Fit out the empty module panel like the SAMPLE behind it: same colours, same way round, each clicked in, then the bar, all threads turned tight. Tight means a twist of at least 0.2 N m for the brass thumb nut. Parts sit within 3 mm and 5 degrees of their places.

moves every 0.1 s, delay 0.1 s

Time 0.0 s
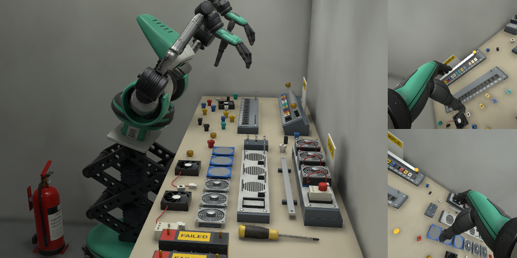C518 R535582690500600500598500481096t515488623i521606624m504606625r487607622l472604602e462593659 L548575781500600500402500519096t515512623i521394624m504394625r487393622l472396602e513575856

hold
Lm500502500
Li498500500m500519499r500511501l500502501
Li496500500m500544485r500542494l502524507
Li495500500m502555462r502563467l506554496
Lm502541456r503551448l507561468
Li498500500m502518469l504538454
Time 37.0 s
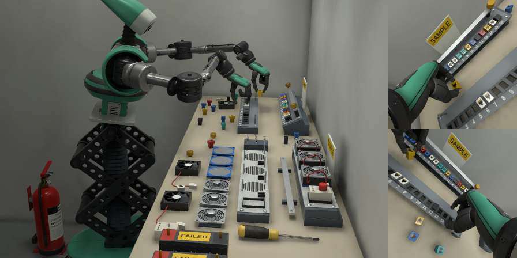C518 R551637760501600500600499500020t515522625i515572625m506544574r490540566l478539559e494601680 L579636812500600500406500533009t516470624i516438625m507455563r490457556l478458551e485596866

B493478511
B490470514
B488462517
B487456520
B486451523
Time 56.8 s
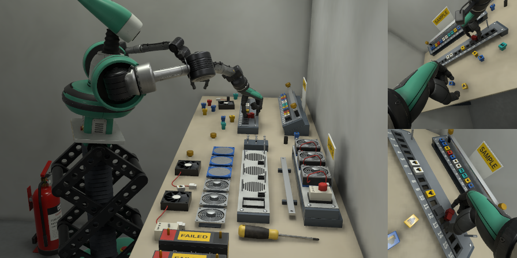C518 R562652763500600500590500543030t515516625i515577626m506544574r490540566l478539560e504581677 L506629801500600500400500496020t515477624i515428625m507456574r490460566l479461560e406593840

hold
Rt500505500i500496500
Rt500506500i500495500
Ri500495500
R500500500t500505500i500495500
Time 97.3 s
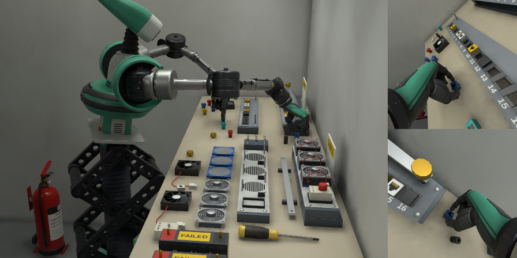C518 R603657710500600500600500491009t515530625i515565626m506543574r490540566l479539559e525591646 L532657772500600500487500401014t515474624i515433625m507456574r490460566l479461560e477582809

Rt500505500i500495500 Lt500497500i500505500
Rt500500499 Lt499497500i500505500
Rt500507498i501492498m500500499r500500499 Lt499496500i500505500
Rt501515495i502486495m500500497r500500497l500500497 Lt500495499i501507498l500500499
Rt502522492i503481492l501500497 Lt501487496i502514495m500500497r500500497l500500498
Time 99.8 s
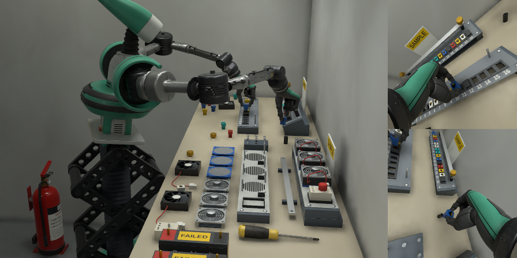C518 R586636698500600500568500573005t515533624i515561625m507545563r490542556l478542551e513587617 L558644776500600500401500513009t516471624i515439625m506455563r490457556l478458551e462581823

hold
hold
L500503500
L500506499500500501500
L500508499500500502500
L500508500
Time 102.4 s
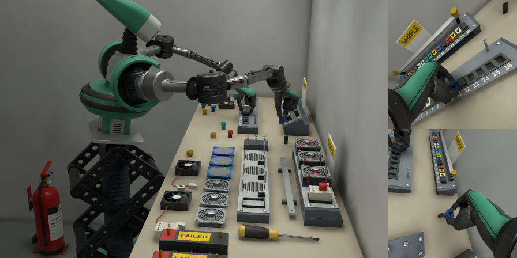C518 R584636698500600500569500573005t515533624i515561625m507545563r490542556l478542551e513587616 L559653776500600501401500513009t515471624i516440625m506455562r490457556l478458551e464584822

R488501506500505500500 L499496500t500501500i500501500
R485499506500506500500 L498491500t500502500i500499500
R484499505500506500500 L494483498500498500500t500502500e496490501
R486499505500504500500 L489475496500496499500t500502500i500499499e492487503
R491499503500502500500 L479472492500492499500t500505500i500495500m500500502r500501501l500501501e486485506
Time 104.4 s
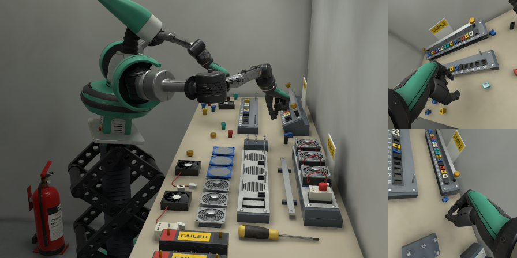C518 R577636702500600500576500565000t515541624i517553626m506544574r490540566l479539559e512586614 L528627766500600500404500472019t515477624i515429625m506457574r490460566l479461560e451570827

R501500501500501500500t502516494i503483493r500500498l501500498 L500500501
R505503504502504501500t501507497i501493497m500500498 L500500508
R511507510504509503500t500488500i499513501m500499502r500500501l500500501 L499500518
R521513518507516505500t500475500i498526500m500500503r500500502 L499500533
R529517525509522506500t500475501i499526501 L499500545
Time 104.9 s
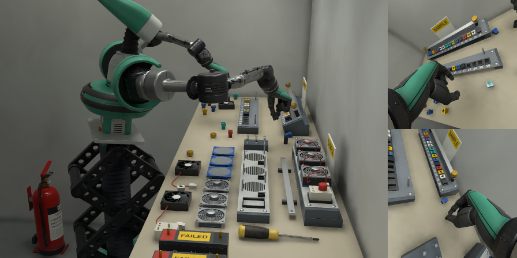C518 R580638704498600504581500558000t515537624i516556625m507543572r490540564l479539558e513586616 L528627770500600500404500472019t515477624i515429625m506457574r490460566l479461560e448571828

R533520529511525506500i499517500l500500501 L500500552
R532520528511525505500 L500500551e468512510
R524516521510520503500i500501500e512506528 L499500539
R516510513507513501500t501500500 L499498524
R508503506504507500500t500501500i500499500 L499498511
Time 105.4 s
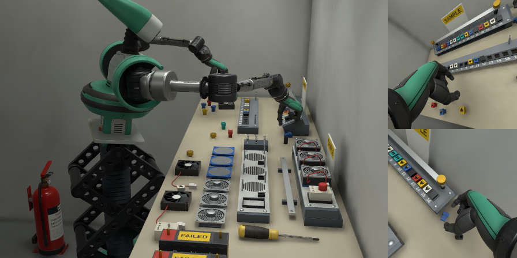C518 R596648718494597524598500521031t515515624i515578626m507544574r490540566l478539559e522590633 L528627795500600499404500472019t515477624i515429625m506457574r490460566l479461560e432578835

hold
hold
hold
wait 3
L501499499
hold
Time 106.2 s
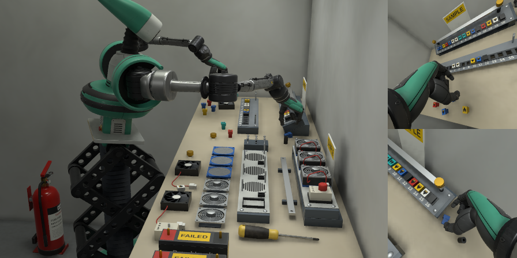C518 R596648719495597526598500519030t515516624i515578626m507544574r490540566l478539559e522591634 L528626796500600500404500472019t515477624i515429625m506457574r490460566l479461560e431578835

L500500500
hold
R500500500
R500503500
R500507500
R499513500
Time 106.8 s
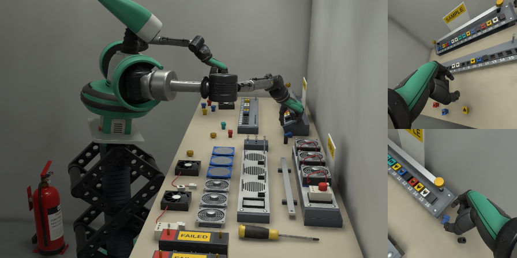C518 R596649719495597526598500519030t515516624i515578626m507544574r490540566l478539559e522591634 L528627796500600500404500472019t515477624i515429625m506457574r490460566l479461560e431579835

R499517499
R499518499
R500516499
R500514500
R499512500
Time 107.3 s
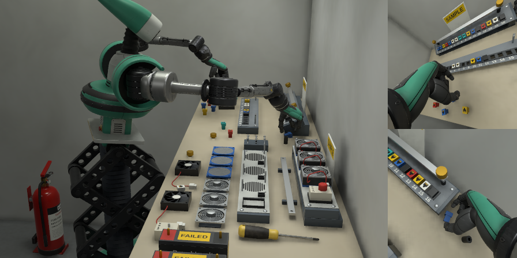C518 R596658718495597526598500519029t515516624i515578626m507544574r490540566l478539559e522595635 L528627796500600500404500472019t515477624i515429625m506457574r490460566l479461560e431579835

R499509500
R500505500
hold
hold
hold
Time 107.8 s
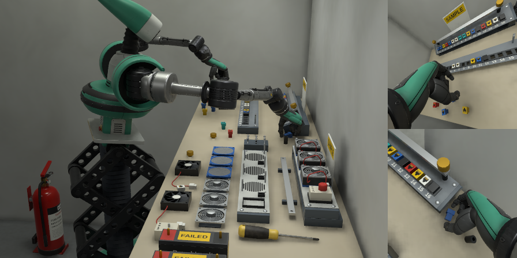C518 R596661718495597526598500519029t515516624i515578626m507544574r490540566l478539559e522596635 L528627796500600500404500472019t515477624i515429625m506457574r490460566l479461560e431579835

Rt500505500i500493500
hold
Rt500505500i500493500
Rt500504500i500493500
Rt500504500i500493500
Rt500504500i500492500
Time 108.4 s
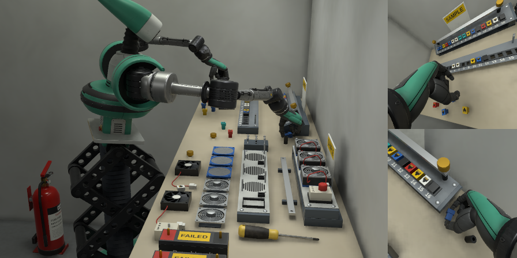C518 R596661718495597526598500519018t515523625i515567626m507544574r490540566l478539559e522596635 L528627796500600500404500472019t515477624i515429625m506457574r490460566l479461560e431579835

Rt500505500
Rt501510498i502488497m500500499r500500499l501500499
Rt502520494i504478492m500500497r500500497l501500497
Rt503529490i506470487
R499498500i505472488m500500497r500500497l501500497
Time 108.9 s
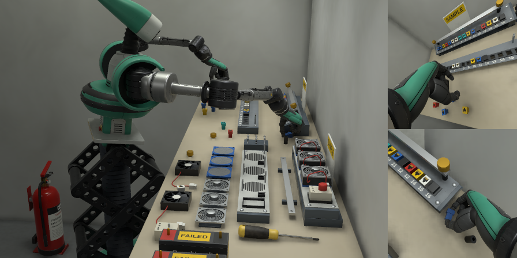C518 R596661718495597526598500519014t515524624i515563626m507544572r490540563l479539557e522596635 L528627796500600500404500472019t515477624i515429625m506457574r490460566l479461560e431579835

R499494500t503531489i506471487m500500497r500500497l501501497
R500486500m500500497
R500479500t502530490m500500497r500500497l500500498e501489500
R498476500m500500497r500501497l500500498
R494477499
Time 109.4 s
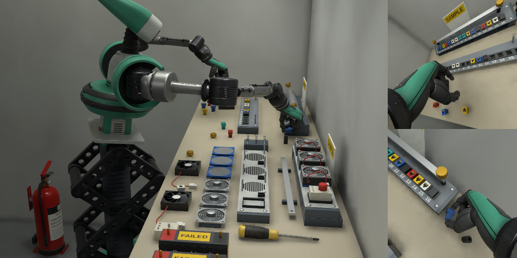C518 R596654718495597526598500519014t515525624i515563626m507544567r490540559l479539554e522593634 L528627796500600500404500472019t515477624i515429625m506457574r490460566l479461560e431578835

R488481497m500500497r500501498l500501498
R482487495
R476494493m500500497r500501498l500501499
R472498492
R471499492
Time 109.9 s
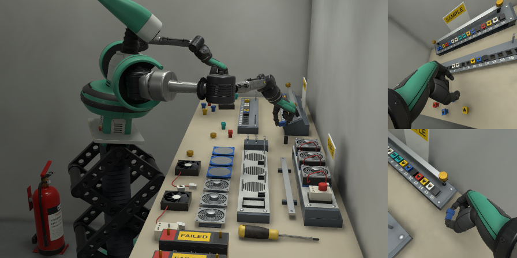C518 R586648716495597526598500519014t515525624i515563626m507544563r490541556l478541551e519591626 L528627796500600500404500472019t515477624i515429625m506457574r490460566l479461560e431579835

R471501493t503530490m500501499r499502499l500501499e491496482
R475504494
R480510495
R487516496
R494522498
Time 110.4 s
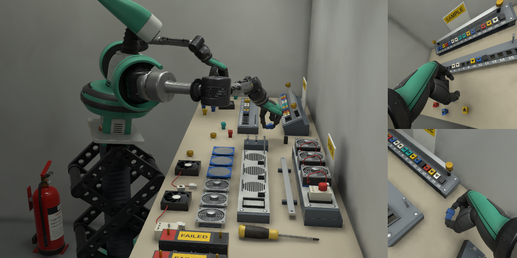C518 R574652713495597526598500519015t515525624i515563626m507545562r490543556l478542551e515591619 L528627796500600500404500472019t515477624i515429625m506457574r490460566l479461560e431579835

R498521499
R499515500
R500508500
R500504500
R500501500
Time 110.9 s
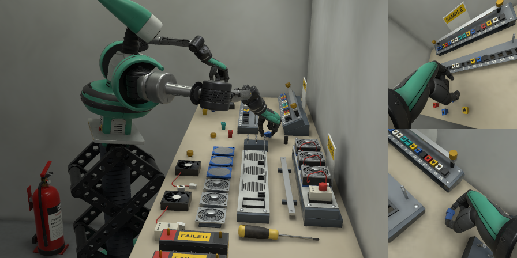C518 R574659713495597526598500519015t515525624i515563626m507545562r490543556l478542551e515594619 L528627796500600500404500472019t515477624i515429625m506457574r490460566l479461560e431579835

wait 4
R500501500
R500503500
R500504500
R500504500
R499505500
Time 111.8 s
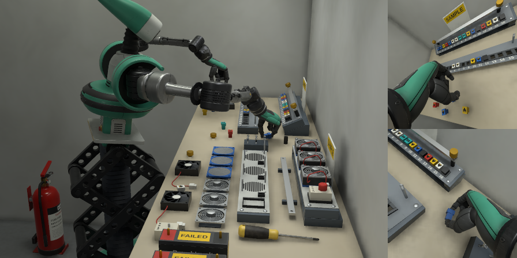C518 R574660713495597526598500519015t515525624i515563626m507545562r490543556l478542551e516595620 L528627796500600500404500472019t515477624i515429625m506457574r490460566l479461560e431579835

R499505500
R500504500
R500500500
hold
R500500500
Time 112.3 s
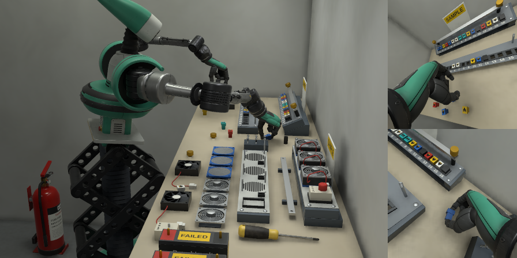C518 R574661713495597526598500519015t515525624i515563626m507545562r490543556l478542551e516595620 L528627796500600500404500472019t515477624i515429625m506457574r490460566l479461560e431579835

hold
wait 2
Rt502520494i504480493
Rt501505499i501495499
Rt500499500i500501500
Rt500499500i499501500
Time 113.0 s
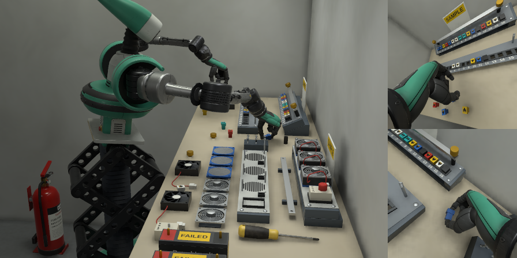C518 R574661713495597526598500519017t515523625i515565626m507545562r490543556l478542551e516595620 L528627796500600500404500472019t515477624i515429625m506457574r490460566l479461560e431579835

Rt500498500i499502500
Rt500498500i500502500
Rt500495499i500508499m500500502r500499502l500499501
Rt500496500i500507499m500497504r501496503l501498505
Rt500499500m500498507r500499505l500499504
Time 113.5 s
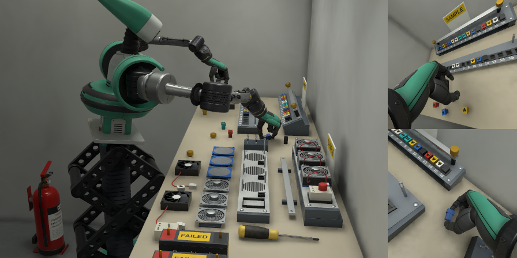C518 R574661713495597526598500519025t515518624i515572625m507545564r490542557l478541552e516595620 L528627796500600500404500472019t515477624i515429625m506457574r490460566l479461560e431579835

Rt500502500i500501500m499498508r500499504l501498504
R500498500t500503500m499500506r500501505l501499504
R500496500m499501505r500499505l501499504
R500491500499500500500m500500502
R499484500497500499500m500501502r500500502
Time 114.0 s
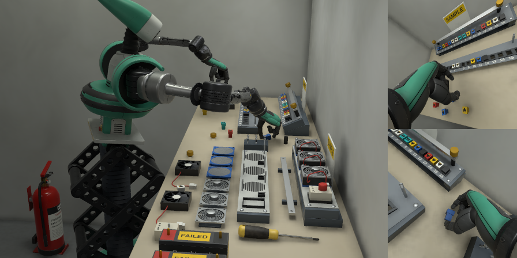C518 R574660713495597525598500519022t515521624i515573625m506543573r490540565l479539559e516595620 L528627796500600500404500472019t515477624i515429625m506457574r490460566l479461560e431579835

R499478501494500499500r500500501l500500501
R499476502488500498500
R499477503484500497500
R499482503485500496500
R500488502489500497500
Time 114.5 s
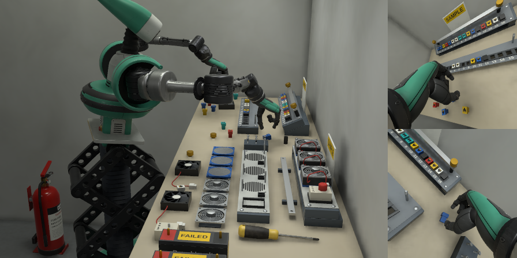C518 R573649713499600505598500519023t515521624i515573625m506544574r490540566l478539560e519588626 L528627796500600500404500472019t515477624i515429625m506457574r490460566l479461560e431579835

R500494501494500499500
hold
hold
hold
R500500500500505500500e501497503
R500501500500511500500e503497508
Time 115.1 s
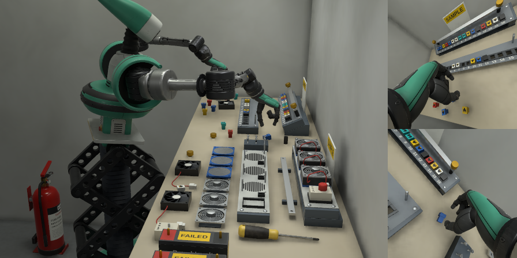C518 R574647713500600500598500518023t515521624i515573625m506544574r490540566l478539560e520587628 L528627796500600500404500472019t515477624i515429625m506457574r490460566l479461560e431579835

R501501501500520500500
R501501501500528500500
R502501501500535500500e509497531
R501501501499539501500
R501500501499541501500
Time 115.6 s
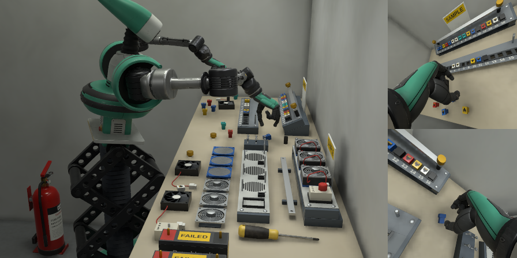C518 R574648713500600500596500472023t515521624i515573625m506544574r490540566l478539560e524586641 L528626796500600500404500472019t515477624i515429625m506457574r490460566l479461560e431578835

R501502501500542500500
R502501500500542500500e504506539
R502502500500541500500
R501501501500537500500e500498538
R500502501499533501500e496489534
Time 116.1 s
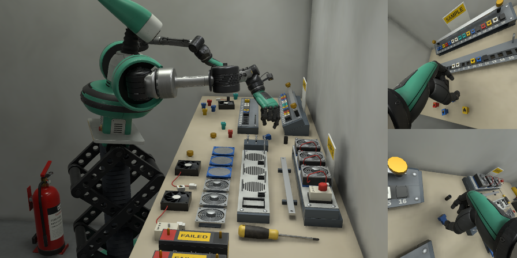C518 R575648713500600500557500417023t515521624i515573625m506544574r490540566l478539560e526589657 L528627796500600500404500472019t515477624i515429625m506457574r490460566l479461560e431579835

R501499500500524500500e497489526
R501499500500516500500e497493517
R501500499500508500500
R500500500
hold
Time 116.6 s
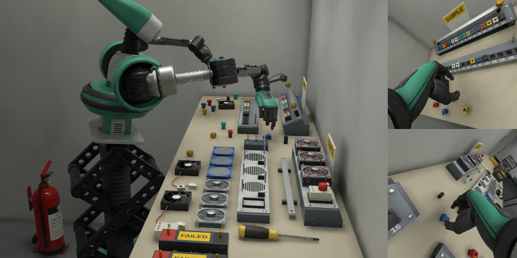C518 R575649714500600500520500402023t515521624i515573625m506544574r490540566l478539560e525585669 L528627796500600500404500472019t515477624i515429625m506457574r490460566l479461560e431579835

hold
R499503500
R499507500
R499512499500499500500
R499516499
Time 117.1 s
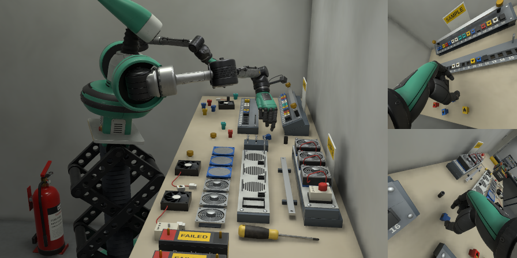C518 R575651714500600500521500402023t515521624i515573625m506544574r490540566l478539560e525587669 L528627796500600500404500472019t515477624i515429625m506457574r490460566l479461560e431579835

R499517499500499500500
R499516500
R499513500
R499511500
R500508500
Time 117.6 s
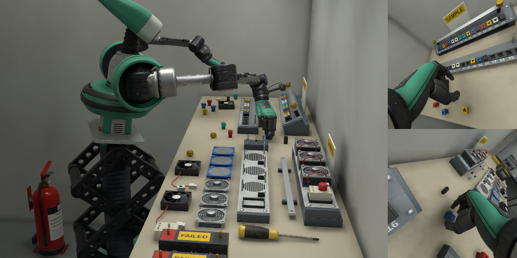C518 R574659714500600500522500402023t515521624i515573625m506544574r490540566l478539560e525591669 L528627796500600500404500472019t515477624i515429625m506457574r490460566l479461560e431579835

R500505500
hold
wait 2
Rt500505500i500495500
hold
Ri500495500
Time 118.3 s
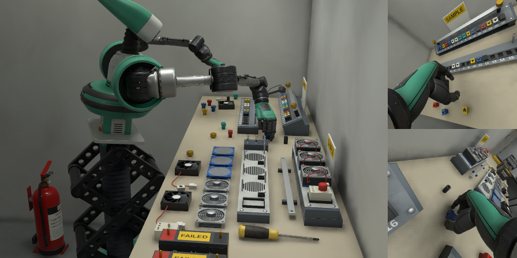C518 R574661714500600500522500402021t515522624i515572625m506544574r490540566l478539560e525591669 L528627796500600500404500472019t515477624i515429625m506457574r490460566l479461560e431579835

R500500500t500504500i500495500
Rt500504500i500495500
Rt500504500i500495500
Rt500504500i500494500
Rt500504500i501494500
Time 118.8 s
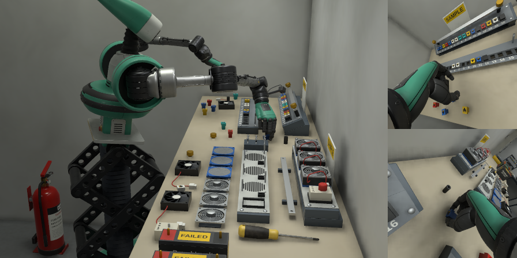C518 R575661713500600500522500402011t515529624i515565626m506544574r490540566l478539560e525591669 L528627796500600500404500472019t515477624i515429625m506457574r490460566l479461560e431579835

Rt500505499i501493498
Rt501516495i502483494m500500497r500500498l501501498
Rt503526490i504475489r500500497
Rt503528489i505474489m500500497l501500497
R500497500t503529489i505472488m500500497r500500497l501500497
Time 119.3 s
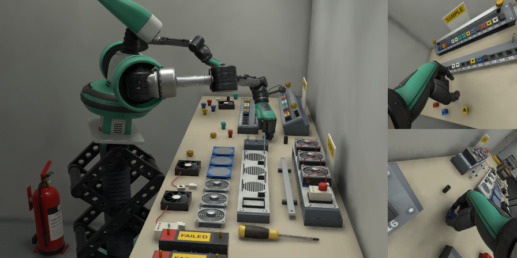C518 R575661714500600500522500402008t515530624i515562625m506544572r490540564l479540558e525591669 L528627796500600500404500472019t515477624i515429625m506457574r490460566l479461560e431579835

R500493500t503528489m500500497r500500497
R500485500m500500497r500500497l500500498
R499477500m500500497r500500497l500500498e499485497
R498475499500496500500
R497478499500490500500m500500497r500501497l500501498
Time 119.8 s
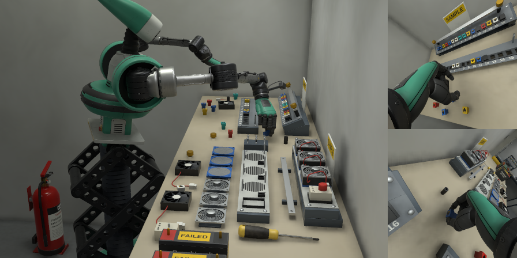C518 R574654714500600500522500403007t514531624i517562626m506544567r490540559l479539554e525586668 L528626796500600500404500472019t515477624i515429625m506457574r490460566l479461560e431578835

R495485499500482500500
R493491499500473500500t505528489m500500497l500501498
R491496499500468500500
R490499499500466500500m500501498r499501499l500501499e498487468
R490499499500465500500e497489468
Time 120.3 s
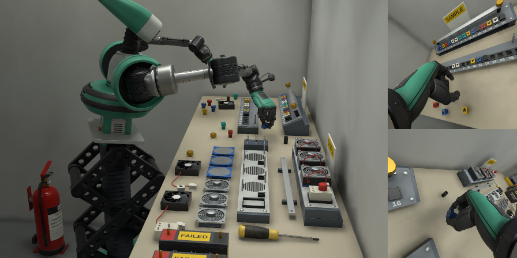C518 R571648713500600500561500421007t514531624i517562626m506544564r490541557l478541552e525580654 L528627796500600500404500472019t515477624i515429625m506457574r490460566l479461560e431579835

R490500498500464500500e495490465
R490499499500465500500t506528489r500502499
R490499499500465500500
R490500499501465500500
R490500498501465500500e490501465
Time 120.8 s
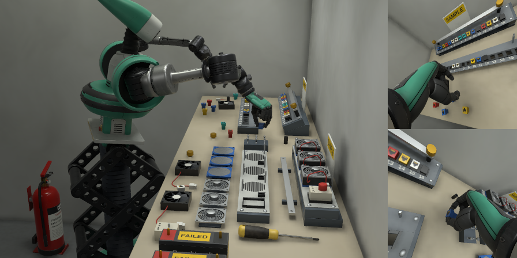C518 R566648713500600499597500474008t516531624i517562626m506545563r490543556l478542551e521578637 L528627796500600500404500472019t515477624i515429625m506457574r490460566l479461560e431579835

R490500498500465499500e489500468
R490499498500465499500e488501470
R490499499500465500500e487503469
R491498499501465500500e487505472
R491500498500465500500e488504476
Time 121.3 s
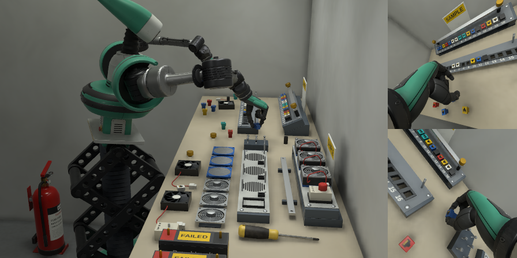C518 R561648712500600500593500537008t516531624i517562626m506545563r490543556l478542551e515578621 L528626796500600500404500472019t515477624i515429625m506457574r490460566l479461560e431578835

R491501498500465500500
R492502499500468500500
R494508499500474500500
R496515499500482500500
R497522499500490500500
